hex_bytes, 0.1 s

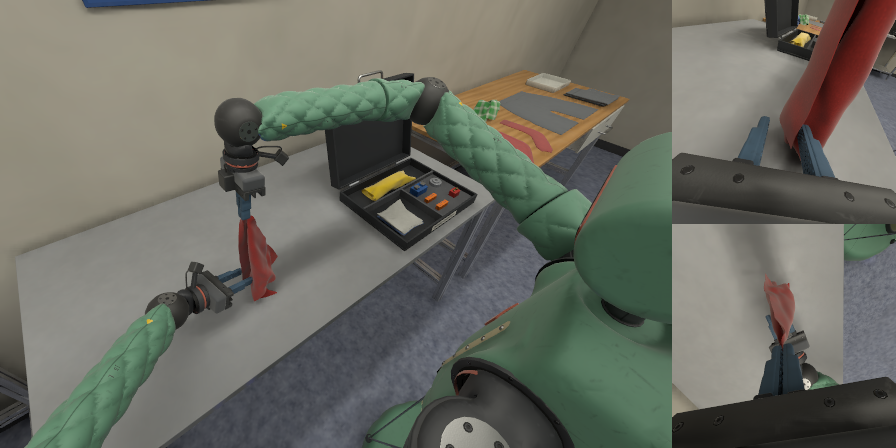R -192 461 513, -11 99 -9, 64 0 -77, 2. L -236 698 507, 59 34 74, 78 0 -62, 36. Base. Camera 772, 3 69 72, 100 -4 0

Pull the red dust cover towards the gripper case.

800800800800800800FD7800800800800800800AB9800800800
